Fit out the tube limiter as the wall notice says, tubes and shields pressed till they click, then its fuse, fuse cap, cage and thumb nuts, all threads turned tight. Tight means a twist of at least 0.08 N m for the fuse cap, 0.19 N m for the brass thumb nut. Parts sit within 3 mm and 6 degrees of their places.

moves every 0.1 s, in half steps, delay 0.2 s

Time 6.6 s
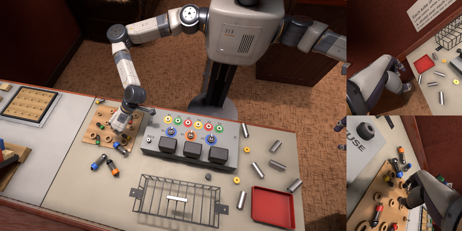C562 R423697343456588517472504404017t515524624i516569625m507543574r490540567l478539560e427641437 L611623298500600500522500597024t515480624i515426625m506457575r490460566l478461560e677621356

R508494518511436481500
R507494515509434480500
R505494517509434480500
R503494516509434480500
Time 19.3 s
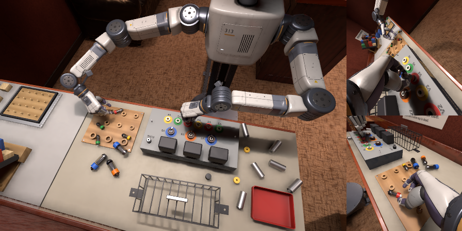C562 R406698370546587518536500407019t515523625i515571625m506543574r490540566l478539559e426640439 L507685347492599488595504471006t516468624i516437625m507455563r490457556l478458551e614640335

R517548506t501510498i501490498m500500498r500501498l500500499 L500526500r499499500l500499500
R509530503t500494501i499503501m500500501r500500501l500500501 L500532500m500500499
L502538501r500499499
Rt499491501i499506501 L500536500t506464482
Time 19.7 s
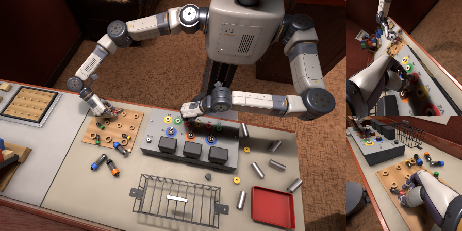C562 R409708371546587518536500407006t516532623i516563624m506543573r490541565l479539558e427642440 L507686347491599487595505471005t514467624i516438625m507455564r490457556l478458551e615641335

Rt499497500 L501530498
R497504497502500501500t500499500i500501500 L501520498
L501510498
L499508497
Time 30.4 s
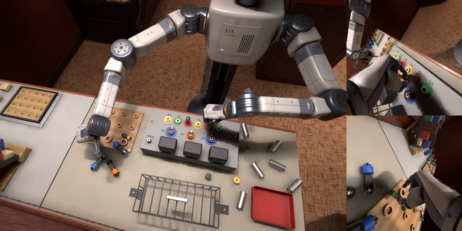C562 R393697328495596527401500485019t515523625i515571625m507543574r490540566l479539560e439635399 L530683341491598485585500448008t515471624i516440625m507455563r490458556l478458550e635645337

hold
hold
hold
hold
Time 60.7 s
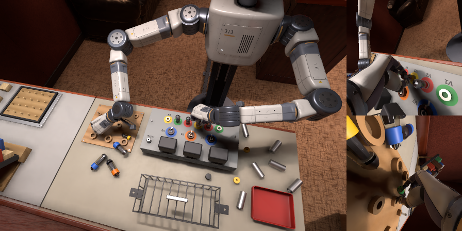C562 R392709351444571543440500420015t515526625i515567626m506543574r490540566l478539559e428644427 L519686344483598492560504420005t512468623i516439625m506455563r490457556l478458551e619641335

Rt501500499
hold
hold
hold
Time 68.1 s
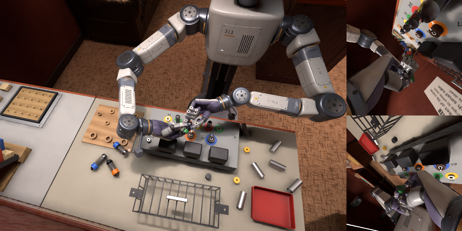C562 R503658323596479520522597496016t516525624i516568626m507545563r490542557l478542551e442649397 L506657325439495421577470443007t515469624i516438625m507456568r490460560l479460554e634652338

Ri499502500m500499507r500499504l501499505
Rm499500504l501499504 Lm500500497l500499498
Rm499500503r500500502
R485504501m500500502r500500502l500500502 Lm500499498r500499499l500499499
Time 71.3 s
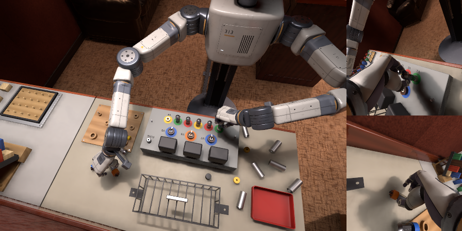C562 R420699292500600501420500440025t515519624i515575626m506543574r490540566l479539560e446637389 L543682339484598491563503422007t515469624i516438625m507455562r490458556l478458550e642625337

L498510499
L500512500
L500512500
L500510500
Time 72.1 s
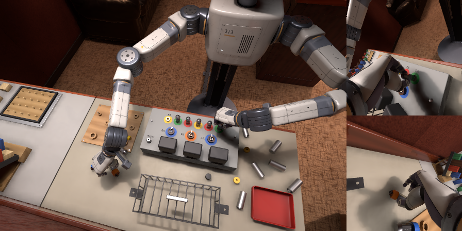C562 R420698292500600501420500440025t515519624i515575626m506543574r490540566l479539560e446637389 L543685338485599491563503422007t515469624i516438625m507455562r490458556l478458550e641627337

hold
R504526499 Lt503480493i503520492m500500501r500500501l501500501
R507552498500498500500 L500508500t505468486i506531485m500500502
R505564498 L501516498t506464482i508535481m500500501
R501552498 L501526498501500498500r500499499
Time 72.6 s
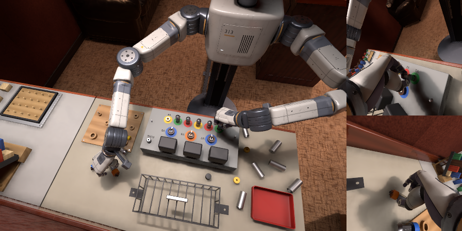C562 R420701292500600501420500440025t515519624i515575626m506543574r490540566l479539560e447639389 L543685339485599491563503422006t515468624i515438625m507455563r490458556l478458551e641627337

R500530500 L502534501m500500499
L502538501t505465483
L502534501
hold
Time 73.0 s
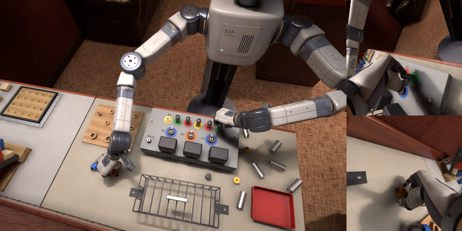C562 R421709292500600501420500440025t515519624i515575626m506543574r490540566l479539560e448643388 L543687338485599491563502422005t515468623i515439625m507455563r490457556l478458551e641628337

L500520500
L501510498
hold
L502510501
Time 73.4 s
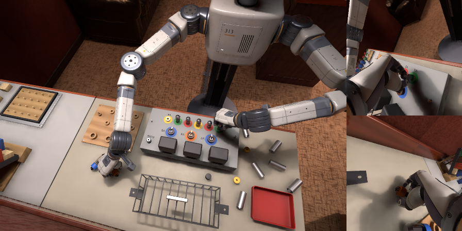C562 R421709292499600501420500440025t515519624i515575626m506543574r490540566l479539560e448643388 L543687338485599491563502422005t514468623i516439624m507455563r490457556l478458551e641628337

L502510501
hold
hold
L501500498500500500500
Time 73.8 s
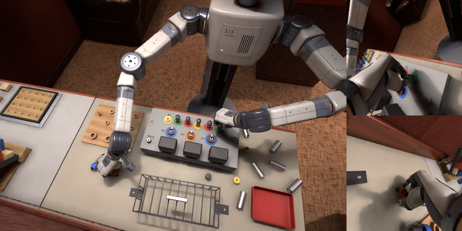C562 R421709292500600501420500440025t515519624i515575626m506543574r490540566l479539560e448643388 L543687338486599491563502422005t514468624i516439624m507455563r490457556l478458551e641628337

hold
hold
L500502500
L500500500
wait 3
Rt500505500i500493499 Lt503473489i505525489
Lt501492498i501508498
Rt500504500i500494500 Lt500501500i500499500
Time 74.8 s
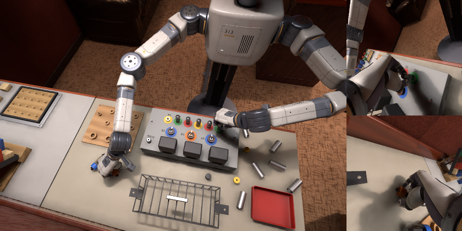C562 R421709292500600501420500440023t515520624i515573626m506543574r490540566l479539560e448643388 L543687338486599491563503422006t515468624i516439625m507455563r490457556l478458551e641628337

Rt500504500i500496500 Lt500503500i500497500
Ri500495500 Lt500506500i500495500m500500501r500500501
Rt500502499i501497499 Lt501517500i500483500m500500502r500500503l500502504
Rt500506498i501493498m500500498r500500498l500500498 Lt501514500i500485500m500502507r500502506l500501503
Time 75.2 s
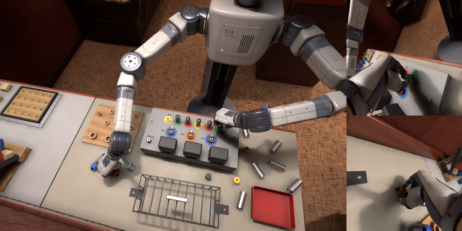C562 R421709292500600501420500440017t515524625i515568626m507543574r490540566l479539560e448643388 L543687338486599491563502422012t514472624i515435625m507455563r490457556l478458551e641628337

Rt501511497i502489497m500500497r500500497 Lt500508500i500491500m500502508r500501503l501503504
Rm500500497r500500497l501500497 Lm499501507r500503504l501502503
Rt501511498m500500497r500500497 Lm499499504r500502504l501501503
R500494500m500500497r500500497l501501498 L500496500
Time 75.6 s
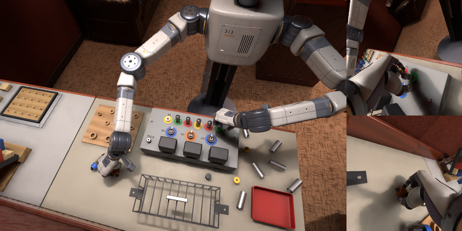C562 R421709292500600501420500440015t515525624i516567625m507543571r490540563l479539558e448643388 L543687338486599491563502422031t515485624i515421625m507457572r490459562l479462556e641628337

R502466501500502500500m500500497r500500497l500500498 L498478499498500499500m500500502
R506430500499506496500 L492458497492502504500m500500501r500499501l500500501
R519392501500518487500m500500497r500501497l500500498 L477444492472506511500r500499501
R530372505503530480500 L466446490455510518500l500500501e497452503
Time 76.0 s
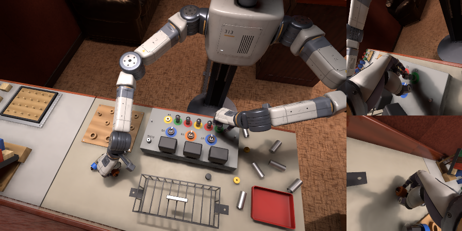C562 R421704292500600501419501441015t515525624i516567625m507543568r490540560l479540555e447640389 L542683338485598490563501422031t515485624i515421625m506457574r490460565l479462558e641626337

R543364505505540474500m500500497l500501498 L460452487443512522500l500499501e494448504
R550366508505546470500r499501498l500501498 L460464487440512523500e502456505
R565376509506552466500 L462472486442512526500e498464506
R581388511506556462500m500501499r499501499 L464476487442512526500
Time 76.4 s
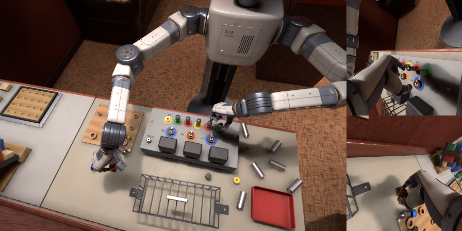C562 R428679293516599500409515462015t515525624i516567625m507543564r490541557l479541552e448630386 L535674334472587460558483420031t515485624i515421625m506456574r490460566l479461559e641618337

R601412514506558460500t502510498m500501499r500502499l500501499e530454475 L465478485440512523500
R618438515506560460500 L465480485440514523500
R632466518508558460500 L463482484440514523500
R638486519508558460500 L461482484442514526500
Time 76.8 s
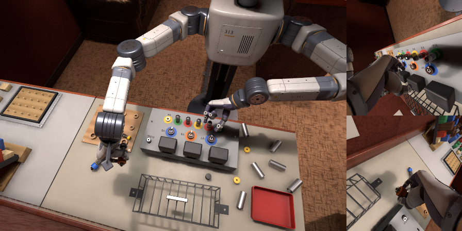C562 R447661295539592493408539497016t516525624i516567625m507544563r490543556l478542551e453621382 L527668331456561434556461427031t515485624i515421625m506456574r490460566l479461560e640612338

R644498521507556462500 L458482480440512525500
R644504521507552464500e501522496 L457482478440512525500
R639506521505546468500 L456480475442512524500
R629504520504538472500 L455478473448512521500
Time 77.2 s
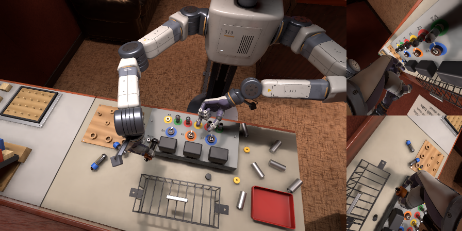C562 R474659299554581479424558530016t516525624i516567625m507544563r490543556l478542551e454624381 L519663327443525422558445440031t515485624i515421625m506456574r490460566l479461560e638620336

R605504515503528480500 L458482470460508515500
R577504511503516486500 L466488471475504510500
R541504504503508492500 L479494482
R516502502 L492498493
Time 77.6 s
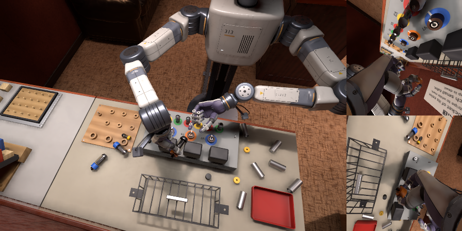C562 R494659301560574469440567545016t516525624i516567625m507544563r490543556l478542551e455628380 L511659322437497422561437453031t515485624i515421625m506456574r490460566l479461560e634630335

hold
hold
hold
L499502496496502499500t500499500i500501500
L496506477486510491500t500495500i500505500
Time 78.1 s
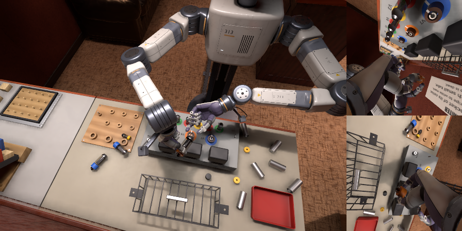C562 R497659301560573469442567546016t516525624i516567625m507544563r490543556l478542551e456628379 L510659321437496423562436454031t515485624i515421625m506456574r490460566l479461560e633631335

L490508458476518483500
L482506451480514484500t500496500i500504500
L476504455t500496500i500504500
L482502472498502499500i500504500
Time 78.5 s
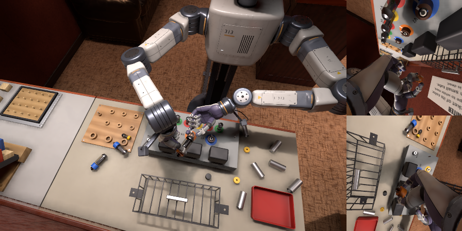C562 R497659301560573469442567546016t516525624i516567625m507544563r490543556l478542551e456628379 L509660316431493428554428456025t515481624i515426625m506456574r490460566l479461560e632624335

Lt500496500i500504500
Lt500496500i499504500
L502500501t500496500i499504500
Lt500496500i500504500
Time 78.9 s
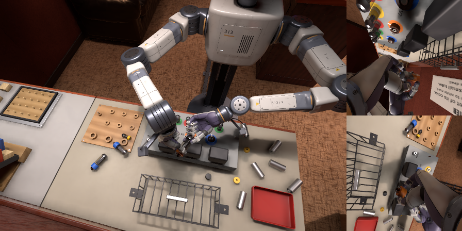C562 R497659301560573469442567546016t516525624i516567625m507544563r490543556l478542551e456628379 L506660311430492429552426457019t515477624i516430625m506456574r490460566l479461560e630623335

Lt500496500i501500500
Lt500498499i500504499
L500500500t501494498i501509498m500500498r500500498l500500498
Lt501490498i501513497m500500497r500500497l501500497
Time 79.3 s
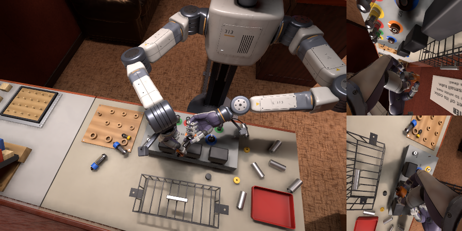C562 R496659301560573469442567546016t516525624i516567625m507544563r490543556l478542551e456628379 L506660311430492429552426457015t515474624i515431626m506457574r490460566l479461560e630623335

Rt500505499i500495499 Lt501490498m500500497r500500497
Rt500501500i501500500 Lt500489498m500500497r500500497l501499497
Rt500498500i500502500 Lm500500497r500500497
Rt500496500i500504500 Lt501489497m500500497r500500497l500500498
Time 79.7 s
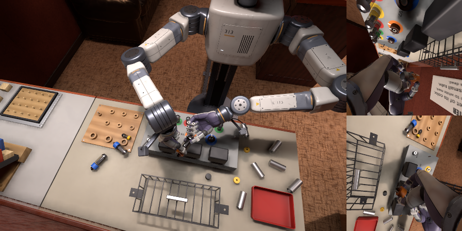C562 R497659301560573469442567546016t516525624i515567625m507544563r490543556l478542551e456628379 L506660311430492429552426457014t515474624i515433625m506456571r490460563l479461557e630623335

Rt500494500i500506500m500499503r500499502l500499501 Lm500500497r500500497l500500498
Rt499495500m500500506r500496504l500500503
Ri500503500m500500506r500499505l500499503 Lm500500497r500499497l500499498
Rt499499500m500500506r500499503l501498506
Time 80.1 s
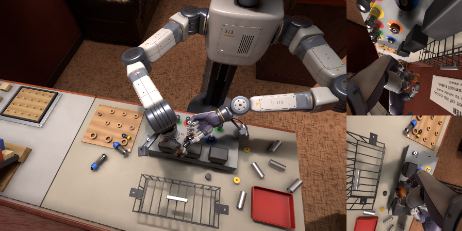C562 R497659301560573469442567546024t516520624i516573625m507544565r490542557l478541552e456628379 L506660311430492429552426457014t515474624i515433625m506456567r490460559l479460554e630623335

R488492504497498501500i499501500m500500505r500501504 Lm500500497l500499498
R465476513497494501500r500500504l500500503
R436476517491480501500l500500502 L501500504504498499500m500499499r499499499l500499499
R414492513484460503500r500500502 L500498513511494500500
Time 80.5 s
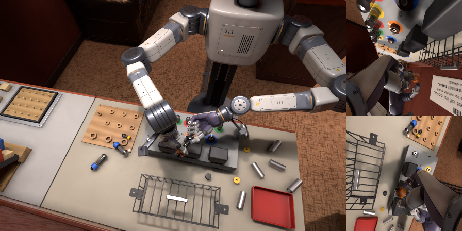C562 R495659302560573469441567545027t515518624i515575625m507544573r490541562l478539558e454627380 L506660311430492429552426457014t516474624i515433625m506456564r490459557l478459551e630623335

R406514506476442506500 L501498522520488499500
R410526501476436508500r500499501e461508543 L501496526529482498500e494490500
R422528499475434510500r500499501 L502496529535478498500e485478501
R430526498475434510500 L502494529539478497500e480476501
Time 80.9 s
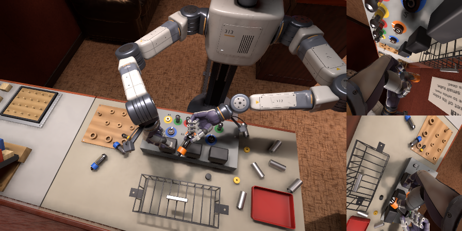C562 R480658304566572478431569519027t515518624i515575625m507544574r490541565l478539559e447629388 L506660314433499425554430453014t516474624i515433625m506455563r490458556l478458551e628622335

R436526496474432512500m500500501 L501492526539476497500e480472501
R436528494476434513500 L502494524541476498500e482478502
R440528495478434513500 L500494523541476498500
R444526495479434516500 L501496522541476498500
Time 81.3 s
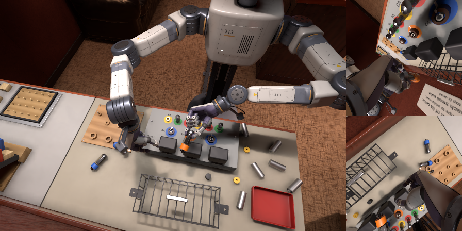C562 R466663304567574496427564477027t515518624i515575625m507544574r490540566l478539559e442630394 L507660318446520418561442446014t516474624i515433625m506455563r490458556l478458551e625617335

R446524495479434518500 L499496519541476498500
R448524496479434518500 L499494519541476498500
R448524498480434518500 L500496517541476498500
R449522499480434520500 L500496517539476497500
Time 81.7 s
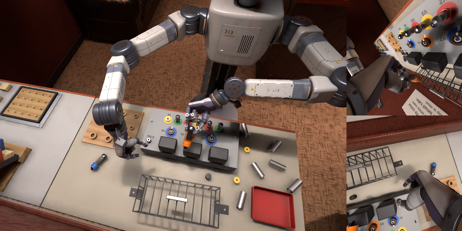C562 R455668304557581513440552439027t515518624i515575625m507544574r490540566l478539559e441633395 L508660323459542419569457442014t516474624i515433625m506455563r490458556l478458551e622614335

R450524497481434523500 L501498515539476497500
R451524499480436525500 L501498515541476498500
R451522499480436525500 L501502515541476498500
R451522501480436525500 L501502515540476500500
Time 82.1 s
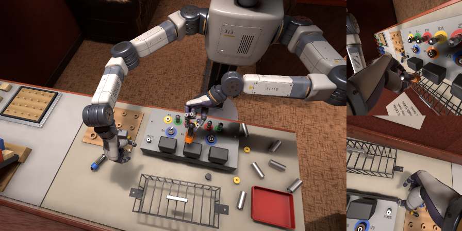C562 R445673304538590523467536413027t515518624i515575625m507544574r490540566l478539559e441635396 L508660326472563428577471444014t516474624i515433625m506455563r490458556l478458551e619614336

R449526500481436527500e495504507 L502506513539476497500t500490498r500499500e492504499
R449526500481438529500 L502508511541476498500e492508499
R446526502480438531500 L500514506541476498500e494514498
R446526502480440531500 L499518502541476498500
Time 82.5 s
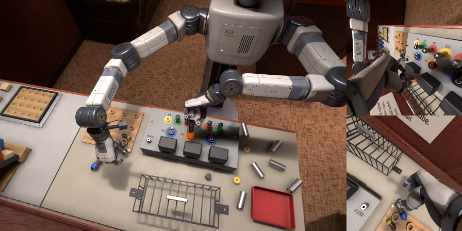C562 R434678304512597521501521402027t515518624i515575625m507544574r490540566l478539559e440636397 L509662329483581444586484451014t515474624i515433625m506455563r490458556l478458551e617615335

R442528502479440533500 L499522497539478497500
R441532504479440535500 L498524495537478499500
R437534504481440536500 L498526495532480499500
R432538505480440537500 L499528496528484500500
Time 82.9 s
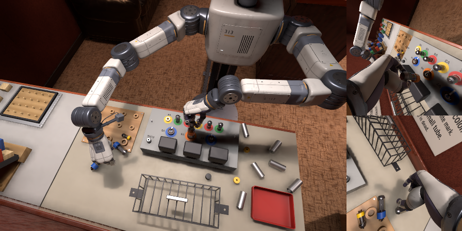C562 R423683303486599508536513407027t515518624i515575625m507544574r490540566l478539559e439639399 L509665331491594466592495462014t515474624i515433625m506455563r490457556l478458551e616620335

R428540505478444537500 L501528498520490499500
R423546506478446537500 L501526498
R432548505482456532500 L500518500
R450550503488470521500
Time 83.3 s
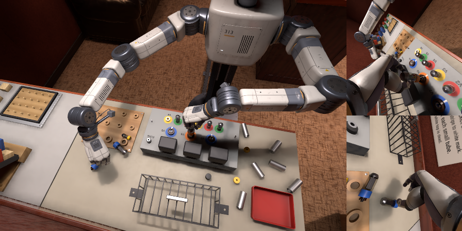C562 R409690303464592485565513425027t515518624i515575625m507544574r490540566l478539559e438644402 L509671331494598481596500470014t515474624i515433625m506455563r490457556l478458551e616625334

R470540502493484512500 L500502500
hold
hold
hold
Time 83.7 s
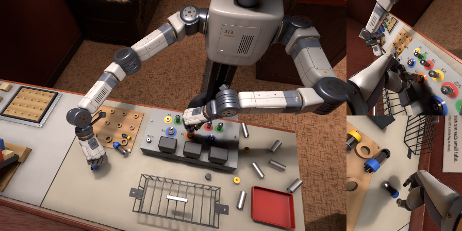C562 R400698304457585471576517437027t515518624i515575625m507544574r490540566l478539559e440647401 L509673331495598481596500471014t515474624i515433625m506455563r490457556l478458551e616626334

hold
hold
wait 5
L501502498500504500500
L501506498503508499500
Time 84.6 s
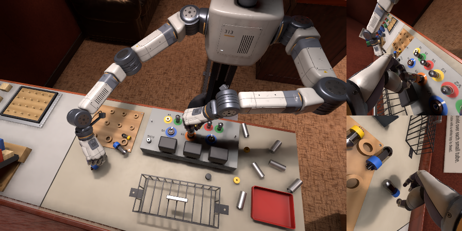C562 R400698304456585471576517437027t515518624i515575625m507544574r490540566l478539559e440647401 L509673331494598481596500470014t515474624i515433625m506455563r490457556l478458551e616626334

L501510498503508499500
L500512500
L500512500
L499512502
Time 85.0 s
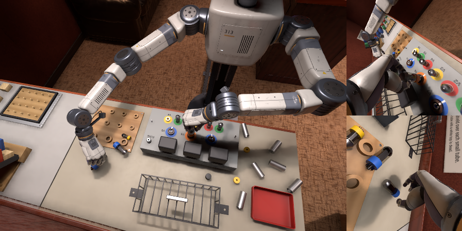C562 R400698304456585471576517437027t515518624i515575625m507544574r490540566l478539559e440647401 L509674330494598483594500467014t515474624i515433625m506455563r490457556l478458551e615628334

Le500498500
hold
hold
hold
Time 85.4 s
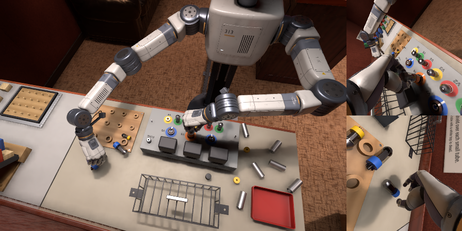C562 R400698304456585471576517437027t515518624i515575625m507544574r490540566l478539559e440647401 L509675331494598482594500467014t515474624i515433625m506455563r490457556l478458551e615627334

hold
R500516500500498500500t500501500i500499500 L499504497t501485496i503515496l500500501
R500532500501498498500t500506499i501494499m500500499 L499506497t503473491i505526490m500500501r500500501l501501501
R500548500t500501500i500499500m499500500 L499516497t505461483i507537482
R500550500503498499500 L498524499t505461482i506538481
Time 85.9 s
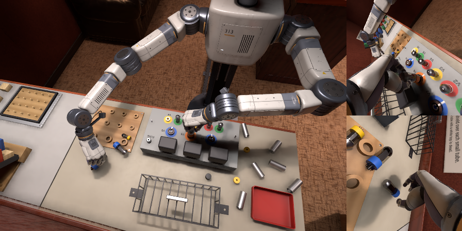C562 R400700304456585471576517437026t515518624i515575625m507544574r490540566l478539559e441648400 L509675330494598482594500467014t515473624i516433625m506455563r490457556l478458551e615628334

R500542500 L500528500i505538481m500500499r500499499
R500532500 L500532500l500499499
R498520499 L501536498t509462483
L501540498
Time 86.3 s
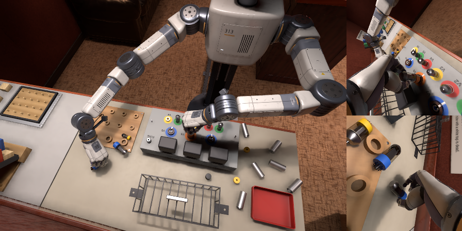C562 R400708304457586471577517438025t515519624i515574625m506544574r490540566l478539559e443651397 L509677330493598482594500467012t511472623i515433625m506455563r490457557l479459552e615629334

L501536496t509462483
hold
L501524496
L501514496
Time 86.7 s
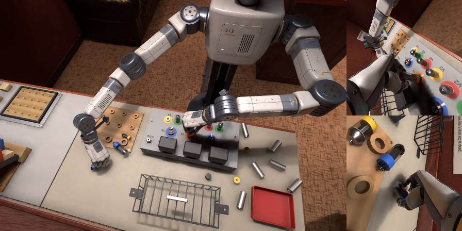C562 R400709304457586471577518438025t515519624i515574625m506544574r490540566l478539559e444651396 L509678331493598482594501467012t509472623i516434625m506455563r490457556l478458551e615630334

L501512496
L501512496
hold
hold
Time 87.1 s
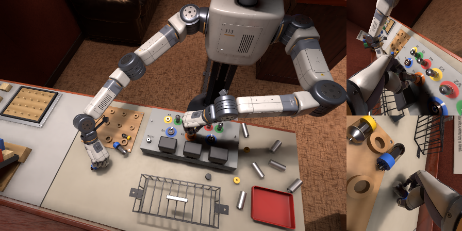C562 R400710304457586471577518438025t515519624i515574625m506544574r490540566l478539559e444651396 L509678331493598482594500467012t510472623i516434625m506455563r490457556l478458551e615630334

hold
R499502497
hold
L501512498501490498500e500488500
L501512498501478498500
L501512498501470498500
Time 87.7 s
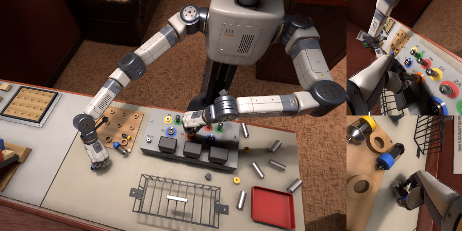C562 R400709304457586471577518438025t515519624i515574625m506544574r490540566l478539559e444651396 L509678331494598482595500468012t509472623i516434625m506455563r490457556l478458551e615629334

L499512497501470498500
hold
hold
L501512496
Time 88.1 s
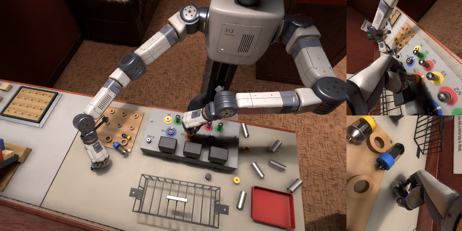C562 R400709304457586471577517438025t515519624i515574625m506544574r490540566l478539559e444651396 L508678331497598482599500484012t507472623i516434625m506455563r490457556l478458551e615625334

L501512496499502497500
L501512496499504497500
Lt513462483
hold
hold
